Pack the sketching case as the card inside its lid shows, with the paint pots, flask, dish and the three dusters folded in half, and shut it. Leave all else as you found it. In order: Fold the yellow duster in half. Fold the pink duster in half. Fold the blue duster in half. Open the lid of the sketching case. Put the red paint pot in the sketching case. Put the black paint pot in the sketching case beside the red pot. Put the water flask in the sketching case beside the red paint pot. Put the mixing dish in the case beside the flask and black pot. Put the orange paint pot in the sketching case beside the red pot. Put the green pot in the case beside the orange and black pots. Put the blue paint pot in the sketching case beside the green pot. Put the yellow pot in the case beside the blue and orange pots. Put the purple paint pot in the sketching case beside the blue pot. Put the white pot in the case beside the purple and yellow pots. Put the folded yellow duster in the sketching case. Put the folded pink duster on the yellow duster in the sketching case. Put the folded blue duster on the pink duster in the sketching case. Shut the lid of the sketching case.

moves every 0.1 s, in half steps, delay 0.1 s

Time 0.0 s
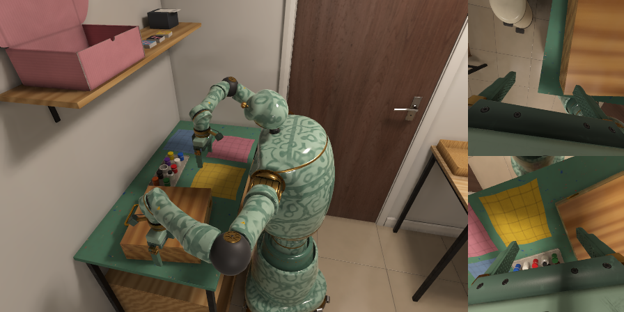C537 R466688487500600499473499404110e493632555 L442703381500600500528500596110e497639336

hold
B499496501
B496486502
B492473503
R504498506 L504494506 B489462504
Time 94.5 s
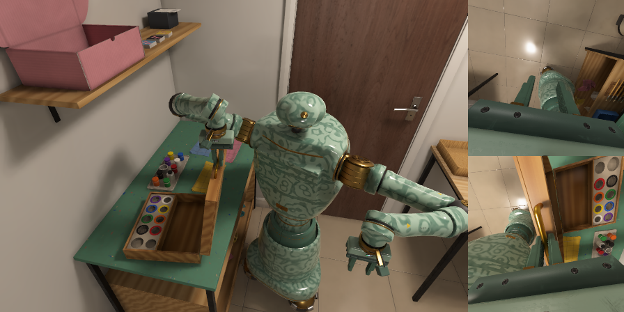C537 R486654434500600500400500508010e446623490 L596708364500600500404500528041e666663380

R510502499
R512502499
R512502499
R512502499
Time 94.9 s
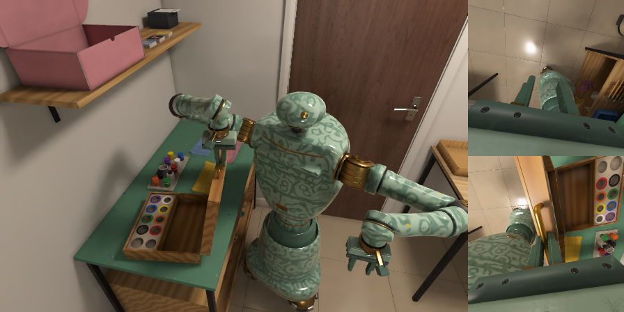C537 R488655434500600500400500508010e447623489 L596708364500600500404500528041e666663380

R512502499500498500500
R512502499
R512502499
R510502499
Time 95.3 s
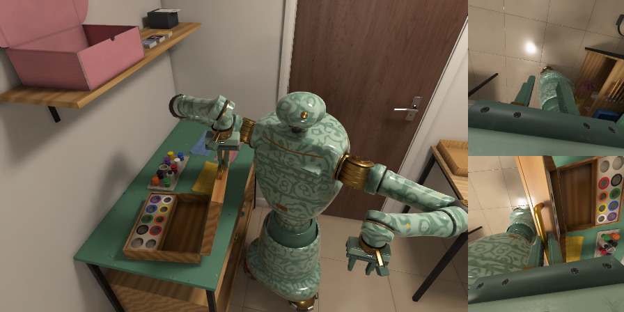C537 R490655434499600500400499507010e447624487 L596708364500600500404500528041e666663380

R510502499
R512502499
R512502499
R512502501
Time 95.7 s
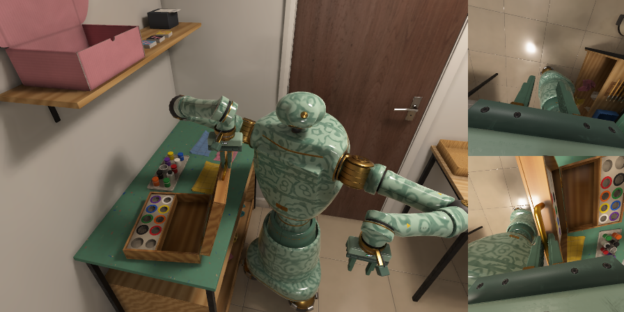C537 R493656434499600500400499507010e447624485 L596708364500600500404500528041e666663380

R512502501
R500500502500500500500
R498498500
hold
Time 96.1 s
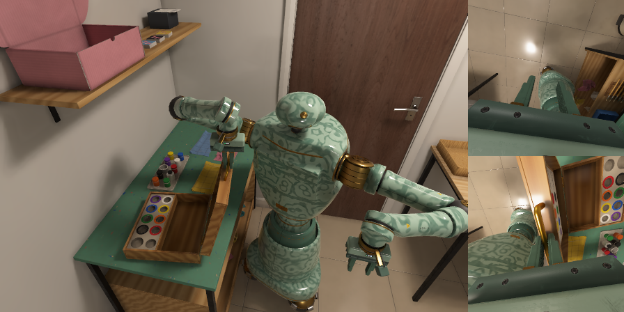C537 R494656434499600500400499508010e448624485 L596708364500600500404500528041e666663380

hold
hold
hold
R502498500500498500510
R502498500500498500505
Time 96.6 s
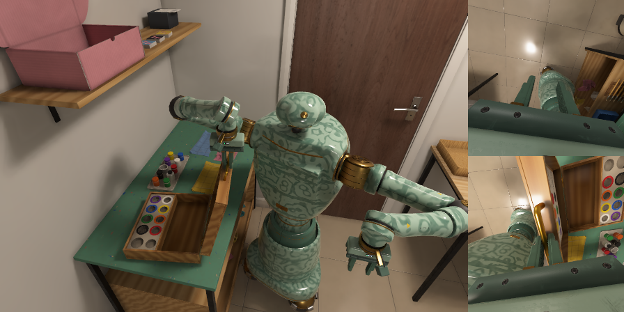C537 R494656434499600500400499508011e448624485 L596708364500600500404500528041e666663380

R502498502502498498506
R500496502
R498490502500500500506
R500478502
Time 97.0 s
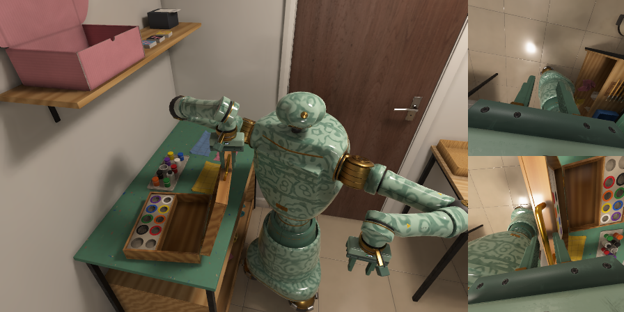C537 R494656433500600500400500506031e448624484 L596708364500600500404500528041e666663380

R498466500
R480462501
R460466505500500500505
R446480506
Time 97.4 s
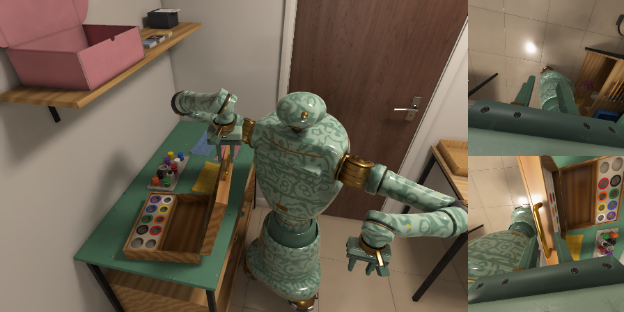C537 R491649434500600500400500506036e450620487 L596709364500600500404500528041e666663380

R440496506
R430506507
R422512507500500500504
R420522510
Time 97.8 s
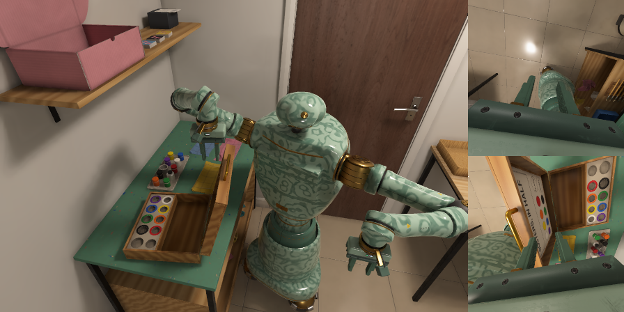C537 R477648435501600500400500506040e448620494 L596708364500600500404500528041e666663380

R425534511
R435540511
R441546510
R445552510
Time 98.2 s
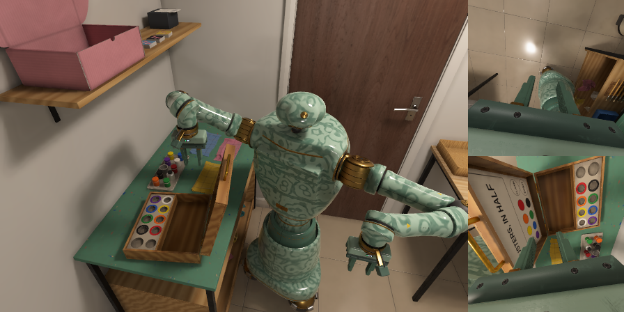C537 R461656437501600500400501506039e443625501 L596708364500600500404500528041e666663380

R445556512
R445558514
R443562514
R445562514
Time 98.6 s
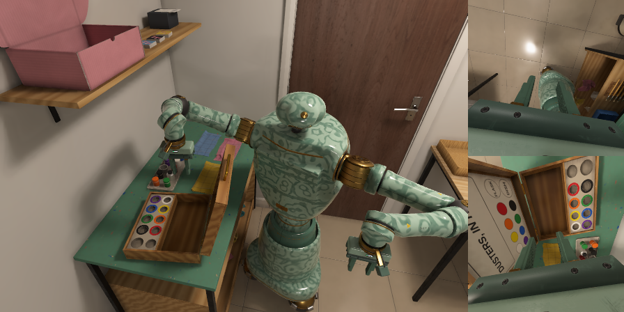C537 R449668439501600500400501506039e439633507 L596708364500600500404500528041e666663380

R445562514
R445560514
R443562514500500502503
R445560514
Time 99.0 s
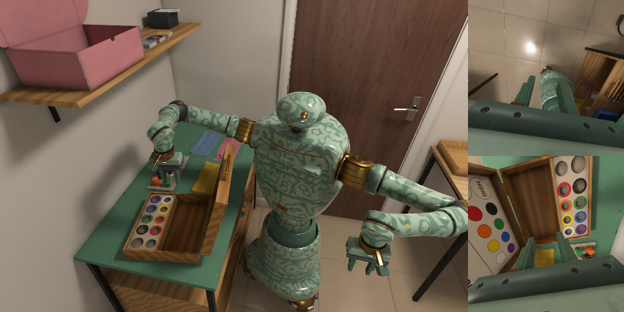C537 R436682441501600500400501507039e437641512 L596708364500600500404500528041e666663380

R445562514
R445562514500500500500
R445562512
R443560512
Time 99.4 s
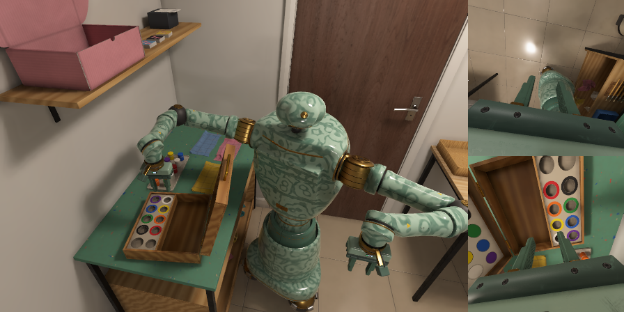C537 R424696444501600500400501507042e435648515 L596708364500600500404500528041e666663380

R447558514
R459546511
R470530506
R486514503
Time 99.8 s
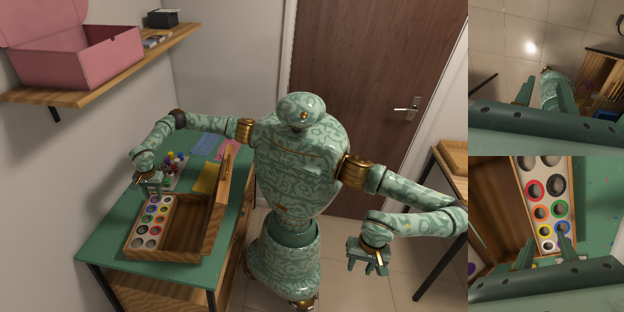C537 R413707446501600500400501507042e434653515 L596708364500600500404500528041e666663380

hold
R500498502
hold
R500500504
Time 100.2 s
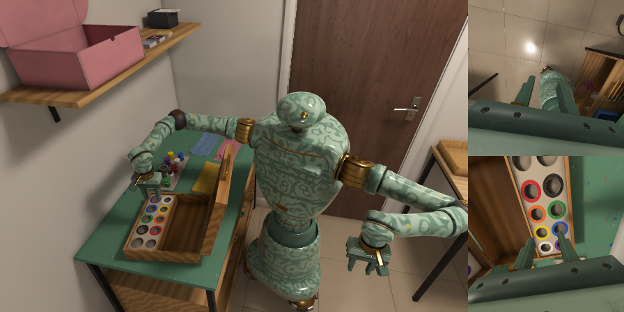C537 R412709446500600500400500507042e434654515 L596708364500600500404500528041e666663380

R501502520
R503504540
R503508564
R502512578500502500500
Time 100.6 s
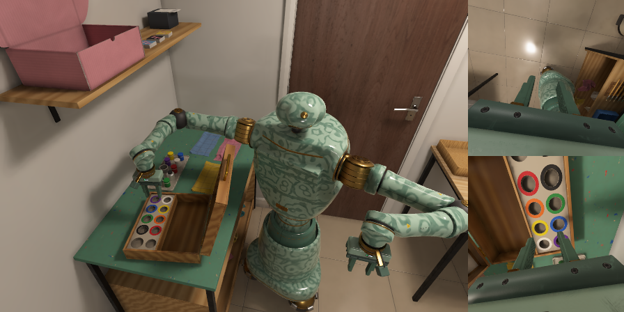C537 R412709452500600500400500507042e435655520 L596708364500600500404500528041e666663380

R502512586
R502512586502502500500
R504514584502502500500
R504514584500502498500
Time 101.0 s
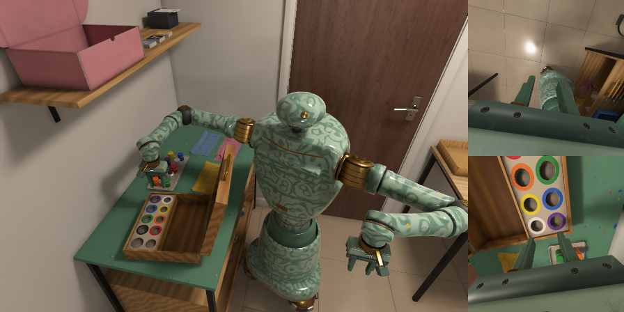C537 R412712471499600500400499508042e439659536 L596708364500600500404500528041e666663380

R502512586500502498500
R502512586
R504512582502502500500
R504512582502504500500
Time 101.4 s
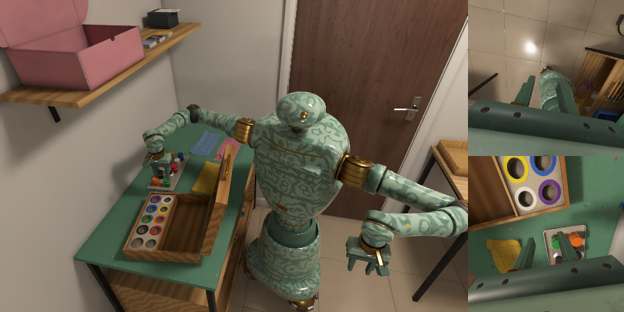C537 R413715489500600500400500509042e447665551 L596708364500600500404500528041e666663380

R504510580e545530547
R504510578500502500500
R504512584
R507512594
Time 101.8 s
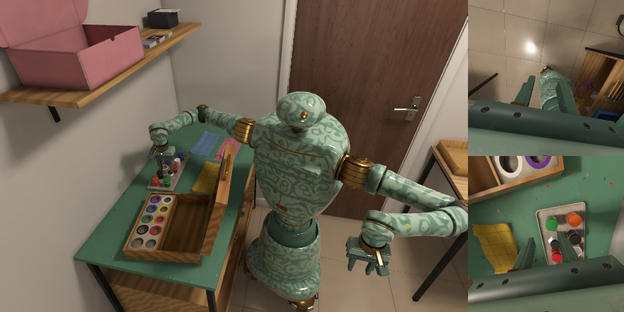C537 R413718507499600500401499511042e457671562 L596708364500600500404500528041e666663380

R508510592
R508510586e551512535
R507508566e540510523
R505504544e525504514
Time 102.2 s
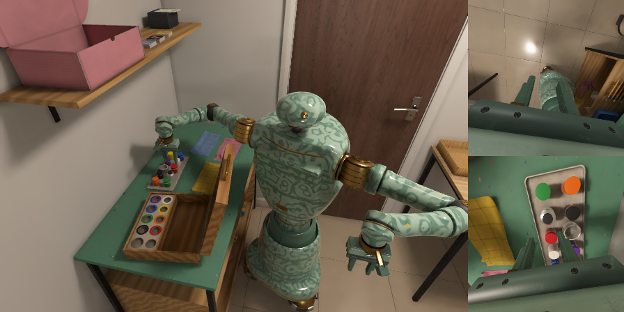C537 R414720526499600500401499511042e469674571 L596708364500600500404500528041e666663380

R504502524
hold
hold
hold
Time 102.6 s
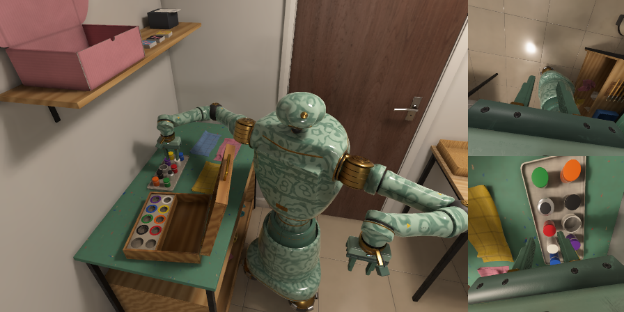C537 R415721530499600500401499511042e473675573 L596708364500600500404500528041e666663380

R500498500
R500500500
R498508502
R494518504500502498500
R492528507
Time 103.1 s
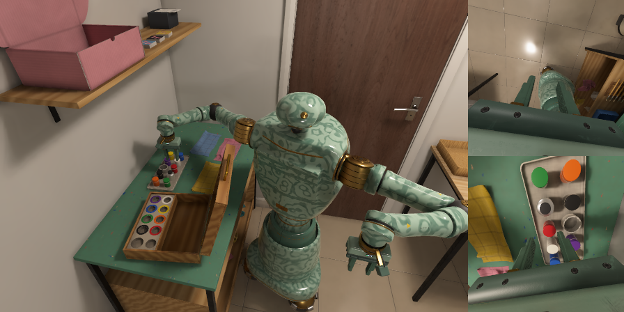C537 R415722530499600500401499511042e473675573 L596708364500600500404500528041e666663380

R492534507
R494536504
R496538502e500516496
R498538502e504520498
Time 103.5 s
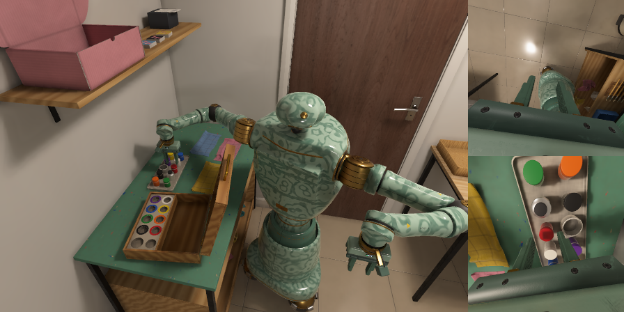C537 R413729531501600500401501512042e472676573 L596708364500600500404500528041e666663380

R500538502
R502530500
R502520500
hold
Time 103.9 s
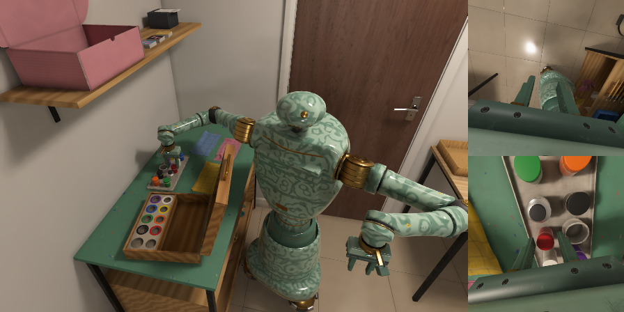C537 R413737531500600500401500512042e473679572 L596708364500600500404500528041e666663380

R500502500
hold
hold
R502500502500500500460
R502498502500500500460
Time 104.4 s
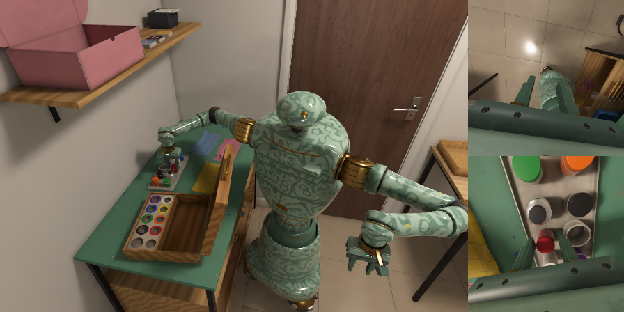C537 R413738531500600500401500512042e473680572 L596708364500600500404500528041e666663380

R500498500500500500464
hold
hold
hold
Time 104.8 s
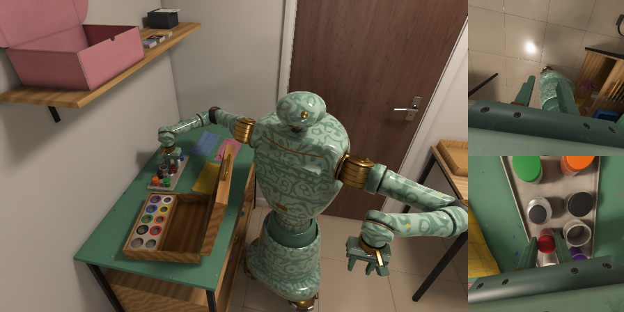C537 R413738531500600500401500512031e473680572 L596708364500600500404500528041e666663380

R500482500
R500460500
R500440500e496482502
R500430500e494484500
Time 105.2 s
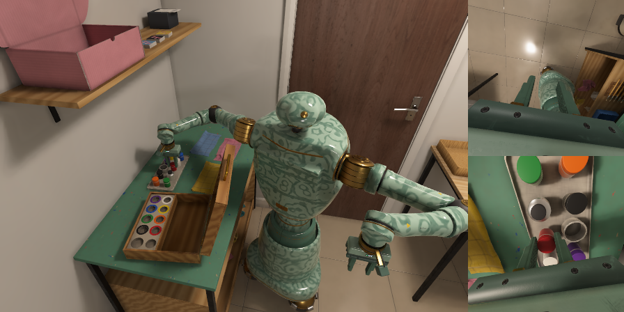C537 R413732531500600500401500512031e473678572 L596708364500600500404500528041e666663380

R500426496
R499432488
R500456466
R500478444
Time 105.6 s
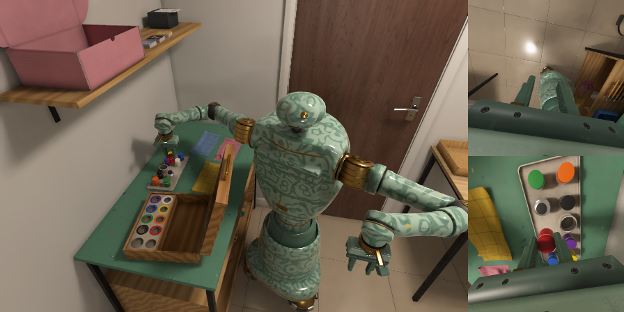C537 R413718529500600500401500512031e471673572 L596708364500600500404500528041e666663380

R501492430e462498477
R503496426e460500471
R502498422e462496467
R500498422e457494463
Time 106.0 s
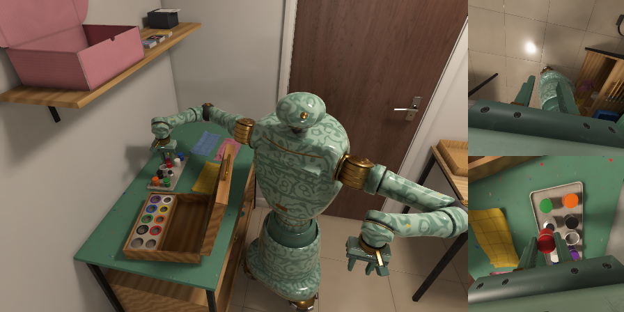C537 R413716514501600501401500512031e463672567 L596708364500600500404500528041e666663380

R500498422
R501500424
R502500422
R503498424
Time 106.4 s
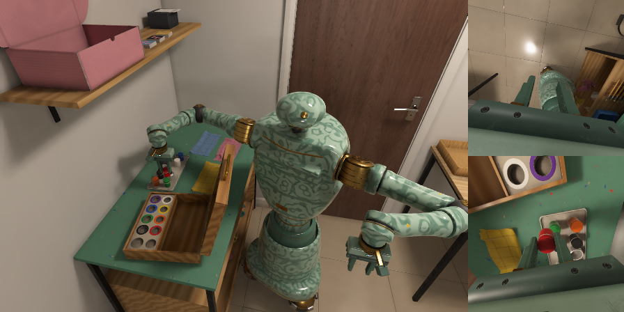C537 R414716497501600501401501512031e453669558 L596708364500600500404500528041e666663380

R501498424498500502500
R501500424
R501500424
R501498424
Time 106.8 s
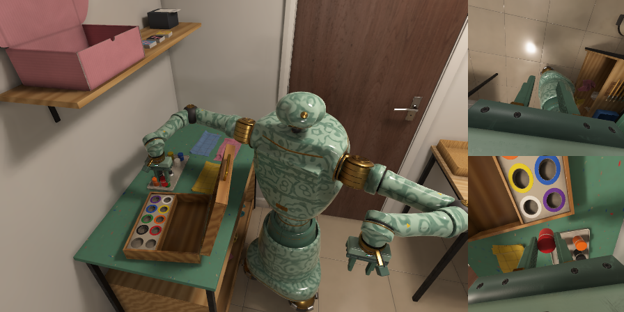C537 R414716480500600500401500512031e445664547 L596708364500600500404500528041e666663380

R501498424
R501498424
R500498422e475476430
R500500422
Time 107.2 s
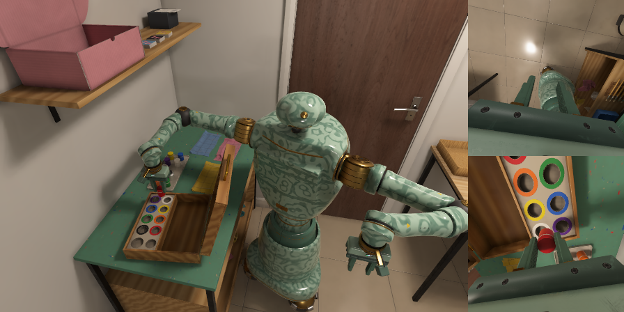C537 R415716463501600500401501512031e438659533 L596708364500600500404500528041e666663380

R500498422
R502498422
R500498422
R501500424500500502500
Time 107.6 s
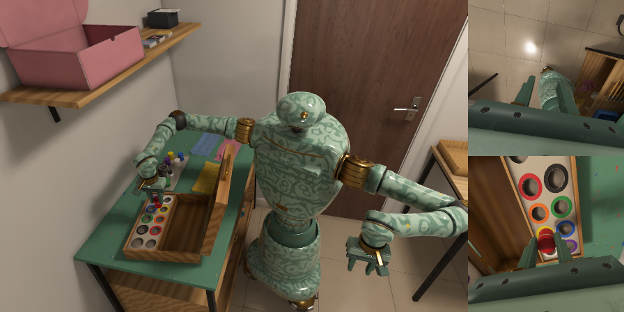C537 R415716446501600500401501512031e434656517 L596708364500600500404500528041e666663380

R502498422
R501500426
R501512436
R501524452
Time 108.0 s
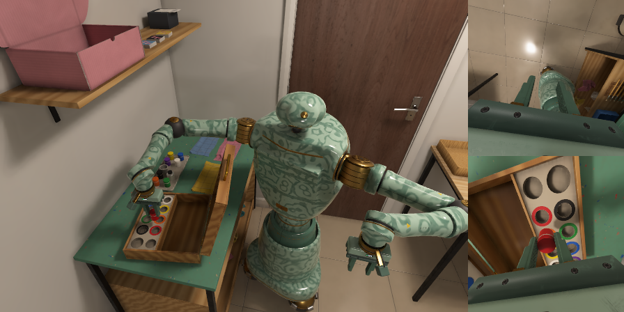C537 R415716429501600501401500512031e434655500 L596708364500600500404500528041e666663380

R500530474
R500530494
R500520502
hold
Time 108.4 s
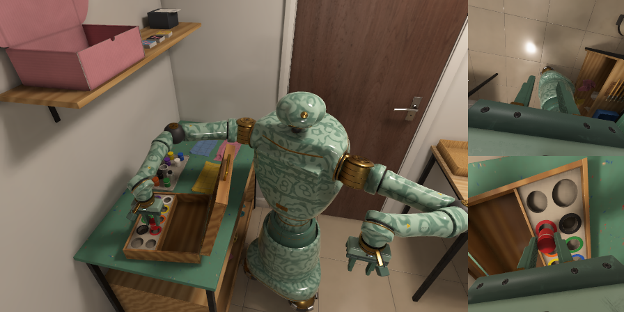C537 R416723424500600500401500512031e434658493 L596708364500600500404500528041e666663380

hold
hold
R500502500
R502506500
R502508502500498502500
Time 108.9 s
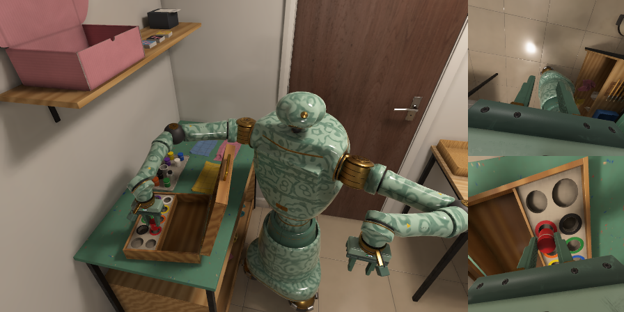C537 R416723424500600500401500512031e434658493 L596708364500600500404500528041e666663380

R502510502
R500510502
R500510500
R500510500
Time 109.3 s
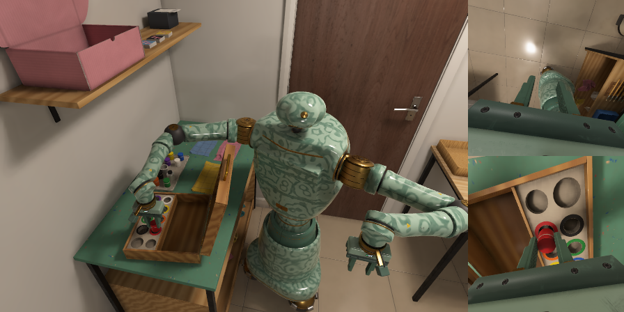C537 R416726424499600500401499512031e434660493 L596708364500600500404500528041e666663380

R502510502
R500498502
R500494504
hold
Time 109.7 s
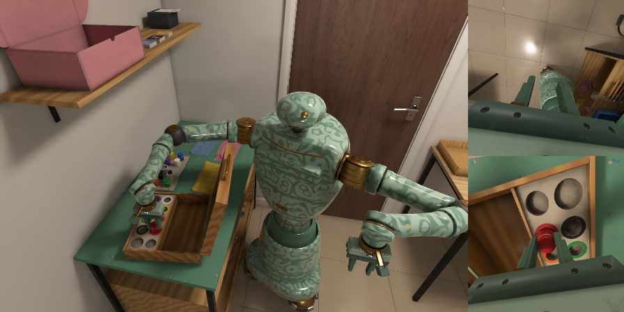C537 R416727424499600500401499512031e434660493 L596709364500600500404500528041e666663380

hold
hold
hold
hold
R500498498498502498500
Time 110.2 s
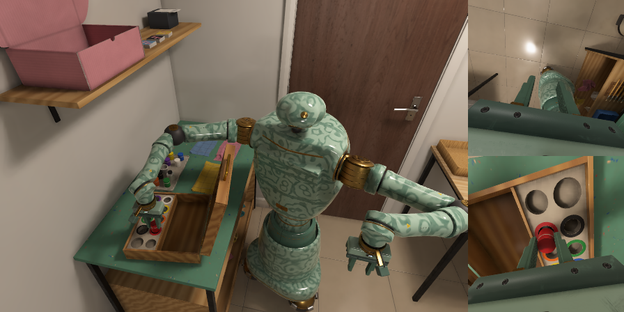C537 R416726424500600500401500512031e434660493 L596708364500600500404500528041e666663380

R500500496
R500502498500500500500
R500506500
R500510500
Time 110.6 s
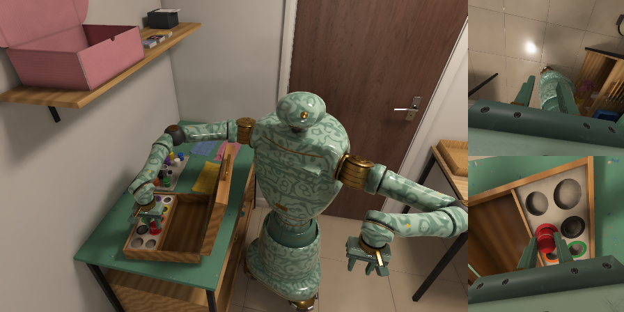C537 R416727423500600500401500512031e434660493 L596708364500600500404500528041e666663380

R500510500
R500508500
R500508502
R500508502
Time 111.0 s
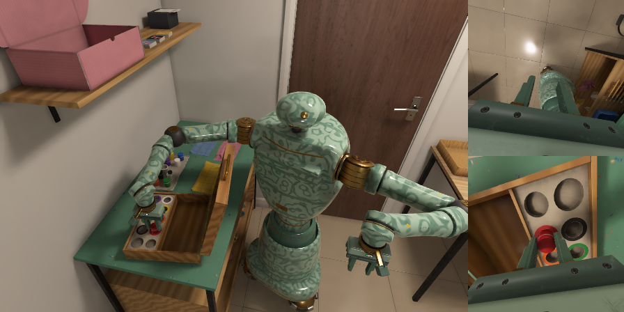C537 R416729423500600500401500512031e434661492 L596708364500600500404500528041e666663380

R500506500
R502506500
R502508500
R500498500
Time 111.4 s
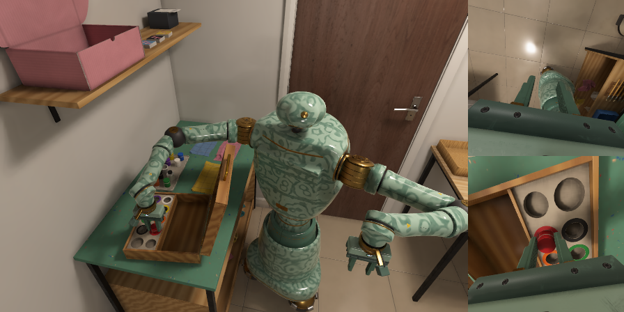C537 R416730423500600500401500512031e434662492 L596708364500600500404500528041e666663380

hold
hold
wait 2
R500500502
R502500502500500500510
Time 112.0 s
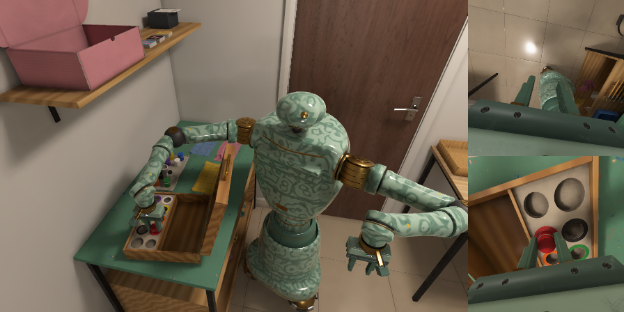C537 R416730423500600500401500512031e434662492 L596708364500600500404500528041e666663380

hold
hold
hold
R500496500
R500494500
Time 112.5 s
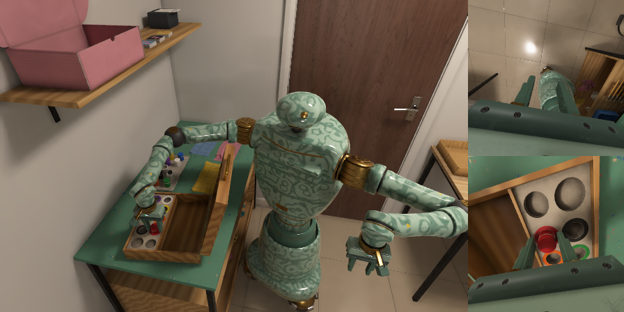C537 R416730423500600500401500512041e434662492 L596708364500600500404500528041e666663380

R500484500
R500468502
R500468502
R500482500
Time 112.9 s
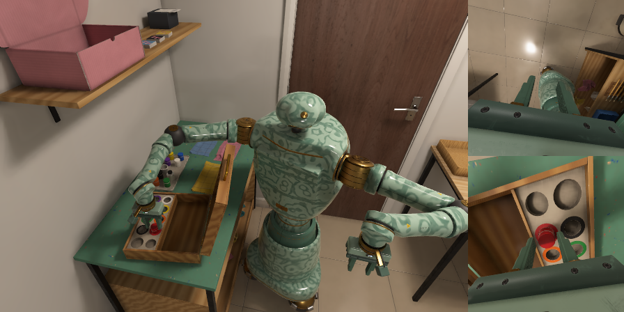C537 R416725423500600500401500512041e434660493 L596708364500600500404500528041e666663380

hold
hold
hold
R497484520
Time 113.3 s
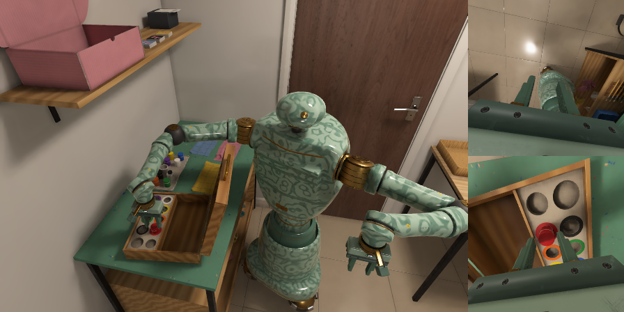C537 R416724423500600500401500512041e434659493 L596708364500600500404500528041e666663380

R495470540
R492478561
R489492573
R486500581
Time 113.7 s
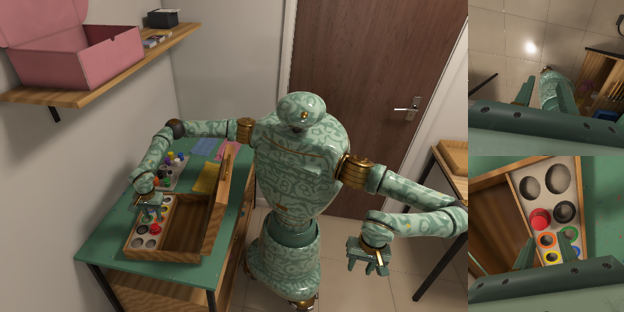C537 R414720433500600500401500512041e434657501 L596708364500600500404500528041e666663380

R486500581
R488500581
R488500581
R486502581
